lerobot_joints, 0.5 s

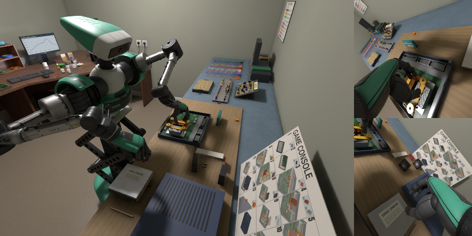R joints 109 105 -87 133 94 -63 5, 398 -324 163, 0 0 -100, 91 42 0, 32, tips 15 23 125, 23 71 126, 6 70 126, -10 40 66, -22 39 60. L joints 126 12 -112 106 88 -98 142, 452 24 114, 0 0 -100, -59 -81 0, 34, tips 16 -23 124, 24 -71 125, 7 -71 125, -10 -40 66, -21 -39 60. Torso joints 206. Base. Camera 698 -702 644, -29 78 -55, 94 34 -1
{"right_j1.pos": 109.1, "right_j2.pos": 104.9, "right_j3.pos": -86.8, "right_j4.pos": 133.4, "right_j5.pos": 93.6, "right_j6.pos": -63.5, "right_j7.pos": 4.8, "right_grip.pos": 33, "right_thumb_x.pos": 15.2, "right_thumb_y.pos": 23.3, "right_thumb_z.pos": 124.6, "right_index_x.pos": 23.3, "right_index_y.pos": 70.7, "right_index_z.pos": 125.9, "right_middle_x.pos": 5.8, "right_middle_y.pos": 70.1, "right_middle_z.pos": 125.5, "right_ring_x.pos": -9.9, "right_ring_y.pos": 40.1, "right_ring_z.pos": 66.4, "right_little_x.pos": -21.6, "right_little_y.pos": 38.8, "right_little_z.pos": 59.6, "left_j1.pos": 125.7, "left_j2.pos": 12.0, "left_j3.pos": -112.0, "left_j4.pos": 106.4, "left_j5.pos": 87.8, "left_j6.pos": -97.9, "left_j7.pos": 142.4, "left_grip.pos": 35, "left_thumb_x.pos": 15.6, "left_thumb_y.pos": -22.6, "left_thumb_z.pos": 124.4, "left_index_x.pos": 23.8, "left_index_y.pos": -71.3, "left_index_z.pos": 125.3, "left_middle_x.pos": 6.5, "left_middle_y.pos": -71.3, "left_middle_z.pos": 125.0, "left_ring_x.pos": -9.9, "left_ring_y.pos": -40.0, "left_ring_z.pos": 65.9, "left_little_x.pos": -21.3, "left_little_y.pos": -38.9, "left_little_z.pos": 59.7, "t1.pos": 206.1, "forward.pos": 0.0, "left.pos": 0.0, "turn_left.pos": 0.0}

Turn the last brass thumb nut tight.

{"right_j1.pos": 109.3, "right_j2.pos": 105.0, "right_j3.pos": -86.6, "right_j4.pos": 133.4, "right_j5.pos": 93.9, "right_j6.pos": -63.7, "right_j7.pos": 4.8, "right_grip.pos": 33, "right_thumb_x.pos": 15.4, "right_thumb_y.pos": 23.4, "right_thumb_z.pos": 124.6, "right_index_x.pos": 23.3, "right_index_y.pos": 70.6, "right_index_z.pos": 125.9, "right_middle_x.pos": 5.8, "right_middle_y.pos": 70.2, "right_middle_z.pos": 125.5, "right_ring_x.pos": -9.9, "right_ring_y.pos": 40.0, "right_ring_z.pos": 65.9, "right_little_x.pos": -21.4, "right_little_y.pos": 38.7, "right_little_z.pos": 59.7, "left_j1.pos": 121.2, "left_j2.pos": 6.5, "left_j3.pos": -113.0, "left_j4.pos": 93.4, "left_j5.pos": 95.1, "left_j6.pos": -103.3, "left_j7.pos": 154.0, "left_grip.pos": 35, "left_thumb_x.pos": 15.4, "left_thumb_y.pos": -22.5, "left_thumb_z.pos": 124.4, "left_index_x.pos": 23.8, "left_index_y.pos": -71.4, "left_index_z.pos": 125.3, "left_middle_x.pos": 6.6, "left_middle_y.pos": -71.2, "left_middle_z.pos": 125.0, "left_ring_x.pos": -9.9, "left_ring_y.pos": -40.0, "left_ring_z.pos": 65.9, "left_little_x.pos": -20.6, "left_little_y.pos": -39.0, "left_little_z.pos": 59.2, "t1.pos": 204.8, "forward.pos": -0.1, "left.pos": 0.0, "turn_left.pos": 0.0}
